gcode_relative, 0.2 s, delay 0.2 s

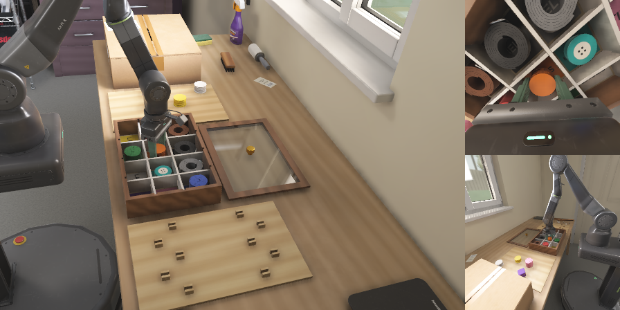R 445 -35 47, 0 0 -100, -60 -80 0, 49. Base. Camera 290 -1059 853, 29 73 -62, 95 -31 8

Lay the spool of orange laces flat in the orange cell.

G91 G1 X0.0 Y0.0 Z-1.7 A0.0 B0.0 C0.0 S44.1
